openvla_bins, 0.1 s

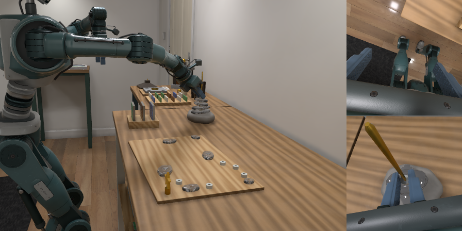R 125 -90 1451, 57 60 56, 56 22 -80, 15. L -339 -254 1503, -2 97 25, 40 24 -89, 110. Base. Camera 387, 2 -97 -25

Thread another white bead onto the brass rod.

128 126 128 128 128 128 61 128 128 128 128 128 128 255 128 128 128
